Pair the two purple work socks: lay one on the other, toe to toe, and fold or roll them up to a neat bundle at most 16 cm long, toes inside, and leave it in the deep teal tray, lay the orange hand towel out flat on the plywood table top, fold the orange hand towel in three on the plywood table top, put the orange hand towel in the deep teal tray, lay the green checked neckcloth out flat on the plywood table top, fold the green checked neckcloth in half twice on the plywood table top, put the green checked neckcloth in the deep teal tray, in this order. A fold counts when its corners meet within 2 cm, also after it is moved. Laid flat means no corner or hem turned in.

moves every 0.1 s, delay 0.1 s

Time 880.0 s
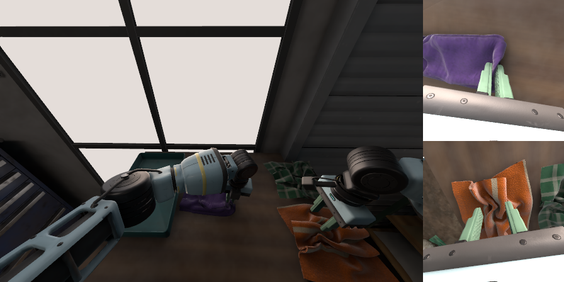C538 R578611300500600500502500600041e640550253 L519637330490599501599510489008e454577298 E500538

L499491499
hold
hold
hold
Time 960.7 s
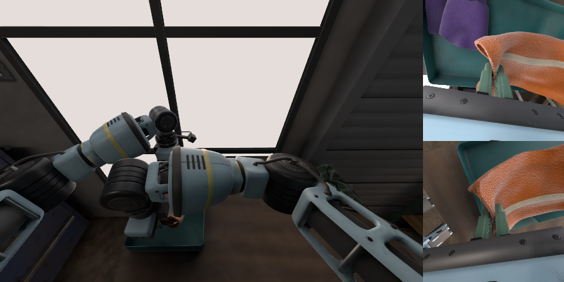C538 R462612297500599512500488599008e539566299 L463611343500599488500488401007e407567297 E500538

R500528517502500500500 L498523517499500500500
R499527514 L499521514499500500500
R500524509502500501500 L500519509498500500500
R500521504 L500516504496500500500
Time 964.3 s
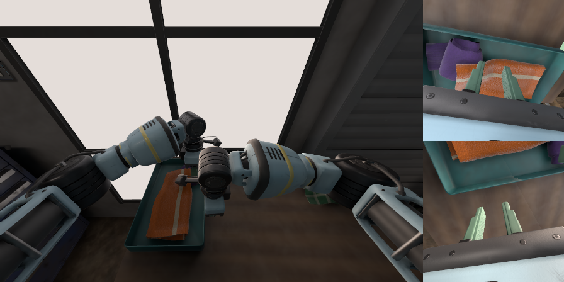C538 R503616311499599511493489599032e579567301 L486616342500599488499488401032e425570301 E500538

R557506511498498500500 L534506485503500500500
R556506512498498500500 L534507486503501500500
R556506512498498499500 L533507486504501500500
R556506512498498499500 L533507485504501500500
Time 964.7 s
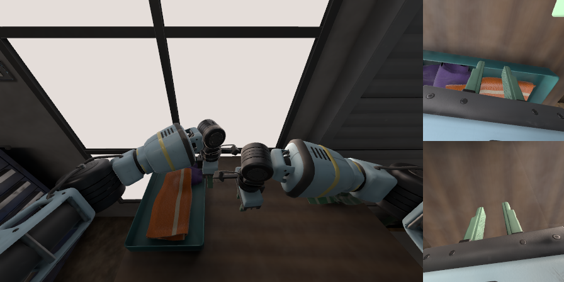C538 R528619316499600508489492599032e601567293 L501618336500600493498493400032e434572301 E500538

R556506512498498500503 L533506485503500500500
R556507511498498500500e536493473 L534506486503500499500e523500499
R557507512498498499500e532491473 L534507486503501499500
R557506512498498499500 L533506486504501500500
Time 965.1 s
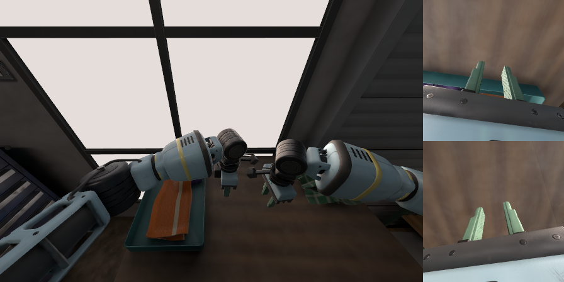C538 R552622322499600504486496599035e618565281 L516621329500600498498498400032e444573301 E500538

R552505511498498500500 L531506487504500500500
R533504507 L520504492
L507501497
hold
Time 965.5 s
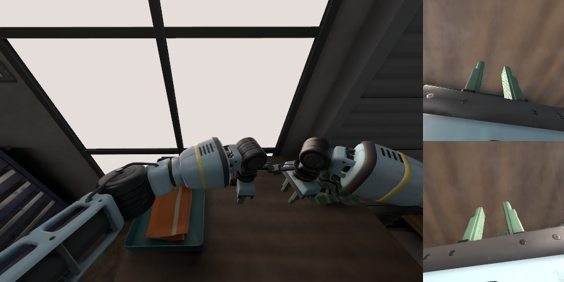C538 R570624325499600502484498599035e628563272 L526623325500600502497502400032e453574299 E500538

hold
hold
hold
hold
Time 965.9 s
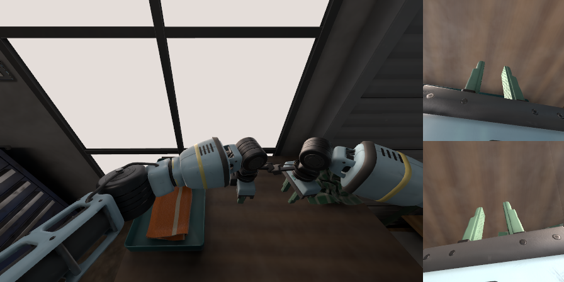C538 R570624325500600502484498599035e628563272 L526623325500600502497502400032e453574299 E500538

B500497500
B500492500
B501488500
B501484500
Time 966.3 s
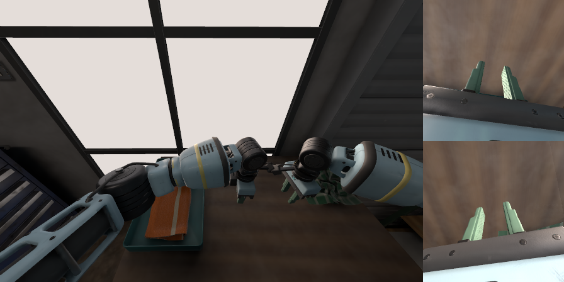C538 R570624325500600502484498599035e628563272 L527623325500600502497502400032e453574299 E500538

R501500500 B501480500
B501477500
B502474500
B502471500
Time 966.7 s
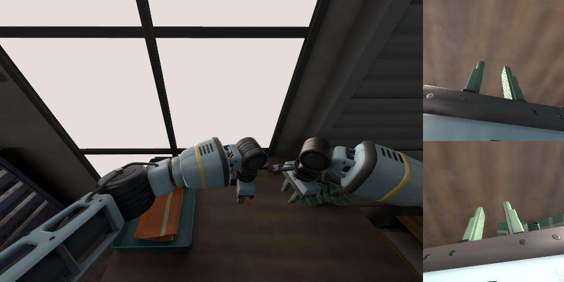C538 R570623325500600502484498599035e627563272 L526623325500600502497502400032e452574299 E500538

B502468499
B502466499
B502464500
B502463500
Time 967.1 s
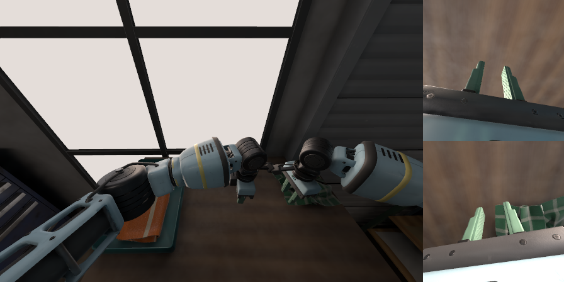C538 R570624325500600502484498599035e626563272 L526623325500600502497502400032e452574299 E500538

B502462500
B502462500
B502462500
B502463499
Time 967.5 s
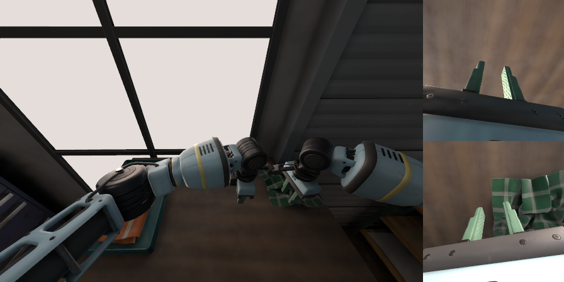C538 R570624325500600502484498599035e626563272 L526623325500600502497502400032e451574299 E500538

B502463499
B501464500
B501466500
B502468500
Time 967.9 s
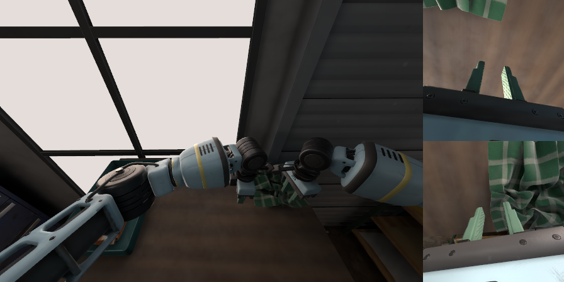C538 R570624325500600502484498599035e626563272 L526623325500600502497502400032e451574299 E500538

B502471500
B501474500
B501477500
B501481500
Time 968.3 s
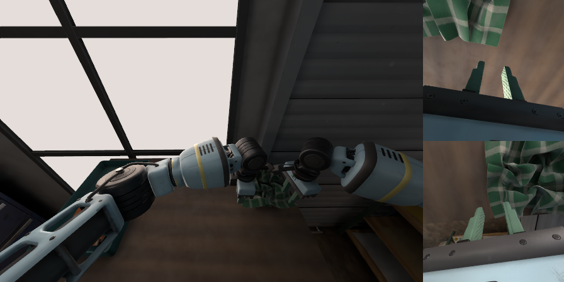C538 R570624325500600502484498599035e627563272 L526623325500600502497502400032e452574299 E500538

B501484499
B501488499
B501491500
hold
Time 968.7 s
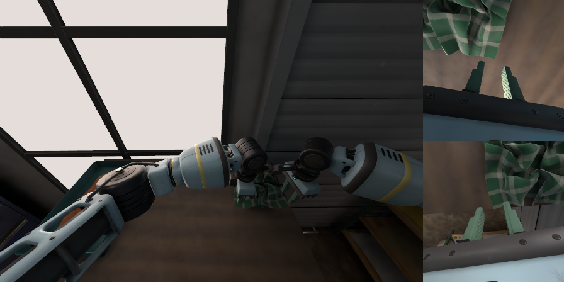C538 R570624325500600502484498599035e627563272 L526623325500600502497502400032e453574299 E500538

hold
hold
R502517502500498500500 L502517501
R505534503500496500500 L505533503
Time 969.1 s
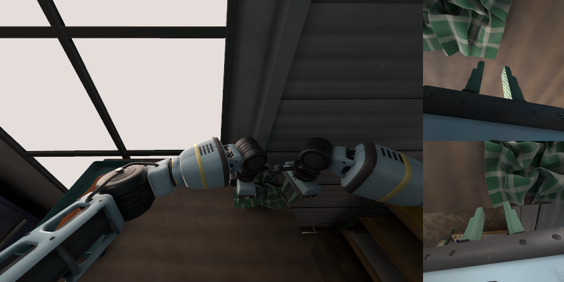C538 R570624326500600502484498599035e628563272 L527623325500600502497502400032e454574299 E500538

R506539503500496500500 L506538503
R504531504500497500500 L504532503
R502525502 L502526501
R501519501500500500489 L500519501500500500491
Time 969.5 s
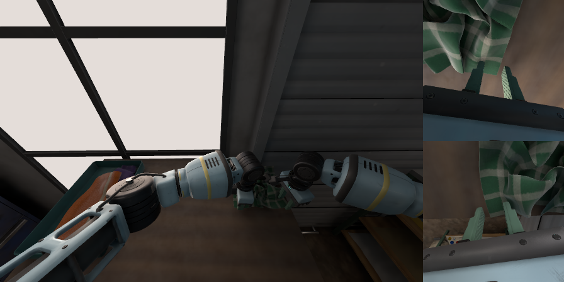C538 R572639327500600501478499598035e627569272 L528639326500600502497502400032e457580296 E500538

R500510502 L500509503
R499507503500500500481 L500508503499500500490
R499506504 L500507505499500500490
R500506504498500500493 L500506505499500500492
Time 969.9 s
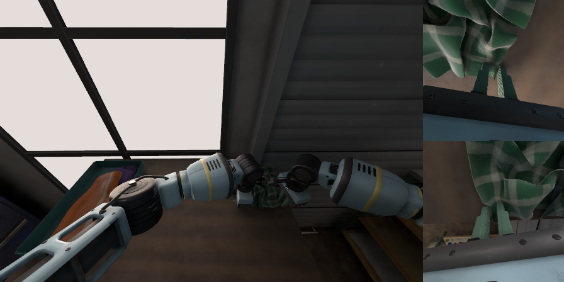C538 R572641329499600503478497598014e626571273 L529641328500600503497503400014e458581296 E500538

R499505506 L500506506499500500493
R499505506 L500506506
L499505504499500500495
R500505502
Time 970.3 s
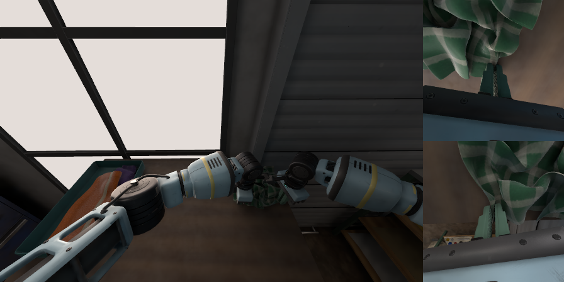C538 R571641331500600502478498598008e625571274 L529640330500600502497502400003e460581296 E500538

hold
hold
hold
hold
hold
hold
hold
L499506502
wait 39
R500502501 L499503502
R500488501 L499489502
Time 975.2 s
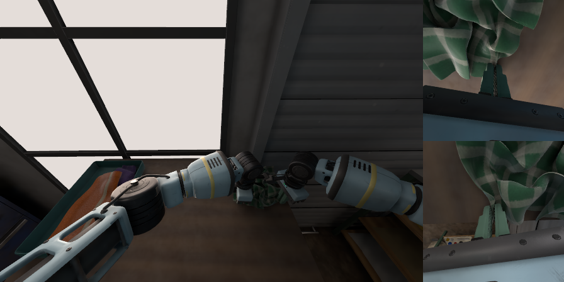C538 R571641331500600502478498598007e624571275 L529640330500600502497502400003e460581296 E500538

R500475500e504486500 L499475502
R500477500500500500495 L500477501
L500491499
R500500500500500500500 L500500499
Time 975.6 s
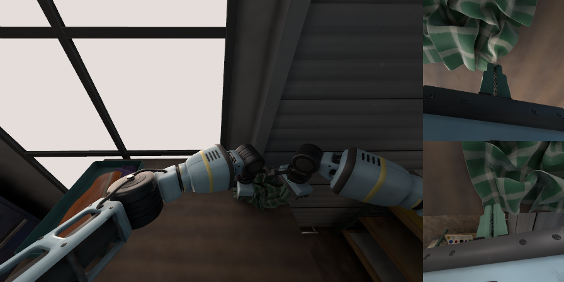C538 R571634331500600502478498598000e625567274 L529633330500600502497502400003e458578297 E500538

hold
hold
hold
R501498497500500500517 L500500500
R502496495500499500534
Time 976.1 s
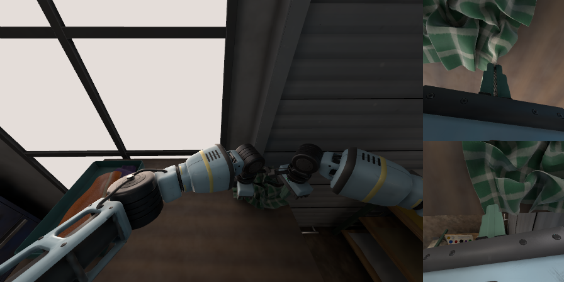C538 R571634331499600502478498598000e625567274 L528633330500600502497502400003e458577297 E500538

R503495494
R502495494
R501497496
hold
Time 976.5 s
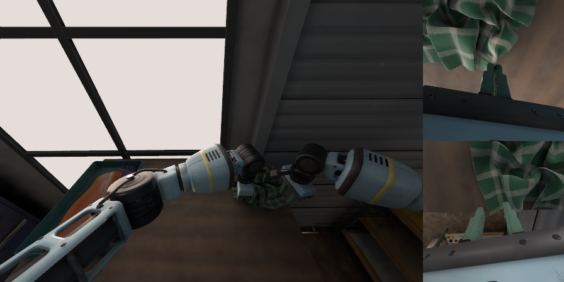C538 R572632329499600502478498597034e627566272 L528633330500600502497502400003e458577297 E500538

hold
R501516499
R501531499
R501532500
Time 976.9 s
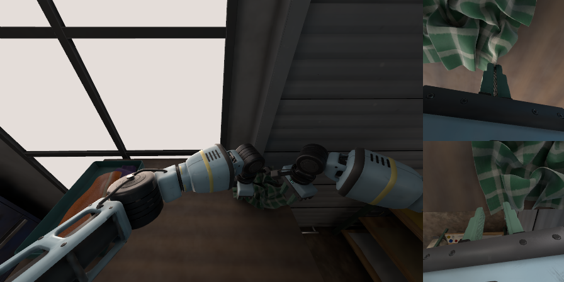C538 R572633328499600502478498597034e627567272 L528633330500600502497502400003e458577297 E500538

R501521501500500500490
R499510502
R499508502499500500490
R499507504498500500490
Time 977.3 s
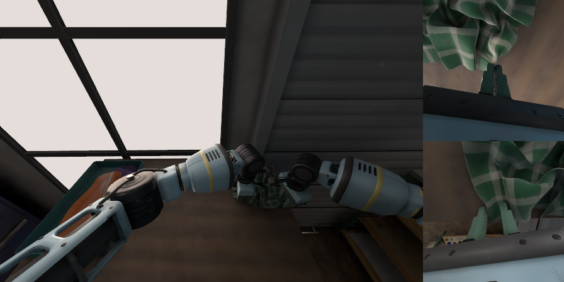C538 R573642329499600503478497597024e626571273 L529633330500600502497502400003e459577297 E500538

R499507504498500500492
R499506505
R499506505499500500495
R500506504499500500495
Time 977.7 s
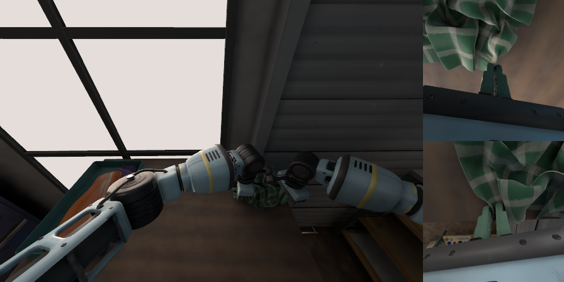C538 R572641331500600502478498597010e624571274 L529633330500600502497502400003e459578297 E500538

R500506501
hold
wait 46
R500503499
R500489499
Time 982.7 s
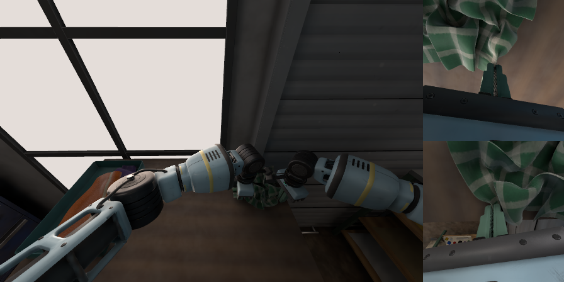C538 R572641332500600502478498597003e624571275 L528633330500600502497502400003e458577297 E500538

R500476500
R500478501
R499491500
hold
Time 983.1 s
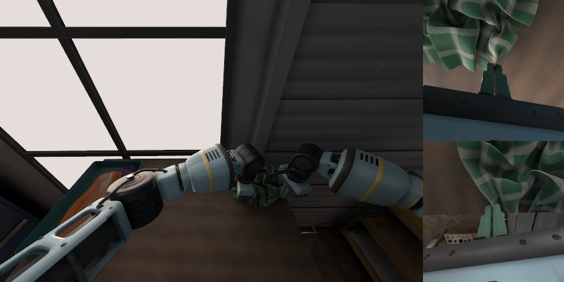C538 R572634332500600502478498597002e625568275 L528633330500600502497502400003e458577297 E500538

R500500500
R500497500501500500500 L499497501501500500500
R498482504505503501500e504490499 L492482505504499500500
R496465509508506501500 L484466509508499500500
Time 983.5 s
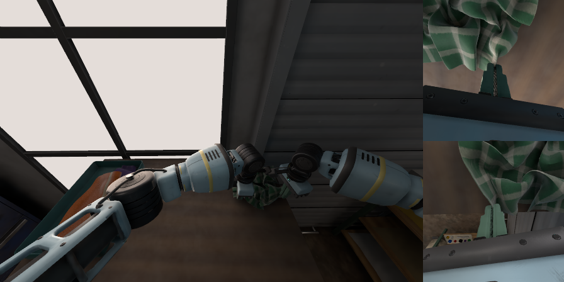C538 R572633332500600503478497598002e625568274 L528632330500600503497503400003e458577297 E500538

R495456511510507501500 L479458512510499500500
R494456512511507501500 L479456513511498500500
R493459513511507501500 L479459514511498500500
R491460514511506501500 L478460515511499500500
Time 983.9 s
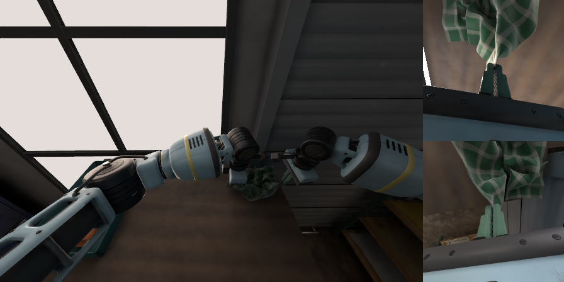C538 R569614337499598519489481598002e627561273 L519613336500598519500519402003e448570301 E500538

R488461517511505501500 L475462518512499500500
R485463519512504502500e494487509 L473464520512499500500e474479504
R481464523514503501500 L469464524513500500500e470478503
R478463527515503501500 L465463528515500500500
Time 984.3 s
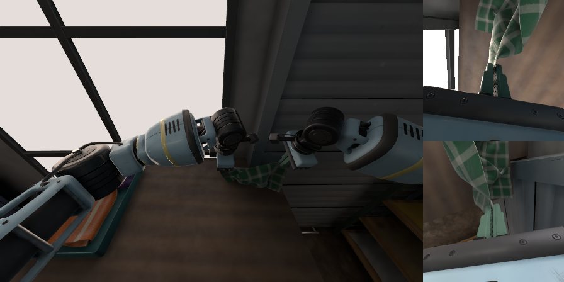C538 R564597344499593536496464593002e626556276 L508597344500593536501536407003e437562303 E500538

R474465530516502501500 L462465531516500500500
R472466531516501500500 L461467532516500500500
R471468532516501500500 L461469532516500501500
R471468533516500500500 L461468533516500501500
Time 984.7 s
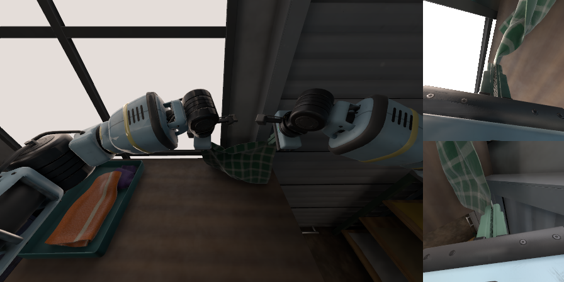C538 R552582357499583556499444583002e618553284 L492582357500582557501557418003e422555303 E500538

R471469532517500500500 L461468533516500500500
R471468532517500500500e476490516 L461468533516501500500
R471469532516501500500 L461469533517501500500
R473470530515501500500 L463470531516500500500
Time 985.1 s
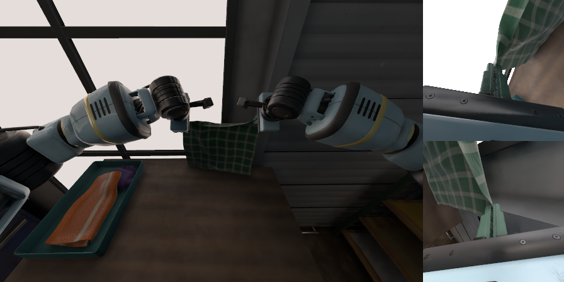C538 R539568372499566575499425566002e608549292 L475568371500566575500575434003e409551299 E500538

R483483518509500500500 L477483519509500500500
hold
L500500500
hold
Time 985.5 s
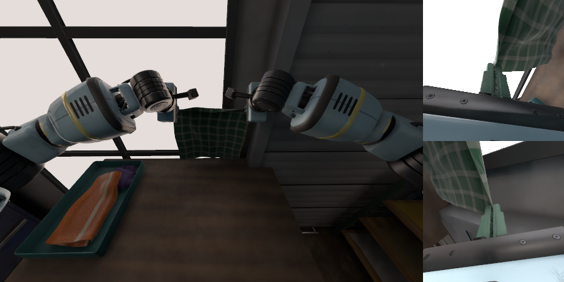C538 R533562378499558582499418558002e600547296 L467561378500558582500582442003e402550296 E500538

hold
hold
hold
R501500500
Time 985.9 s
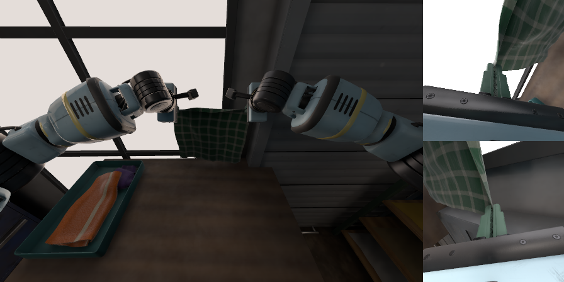C538 R533562378499558582499418558002e600547296 L467561378500558582500582442003e402550296 E500538

hold
hold
R501511488 L499511488
R501523476498500500500 L499522476498499500500e488507494
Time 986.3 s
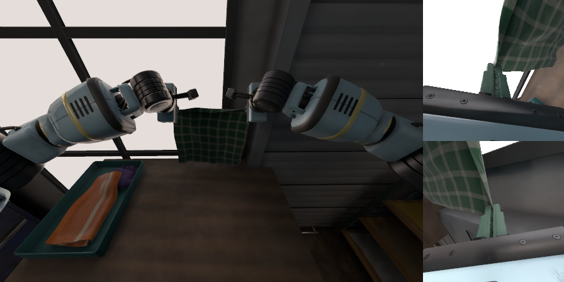C538 R533562377499558582500418558002e600547296 L467562377500558582500582442003e402550296 E500538

R501528471497501500500 L499527471497499500500
R501526471497501500500 L499525471497499500500
R501527471496501500500 L499527471496500500500
R501527470495501500500 L499527469495500501500
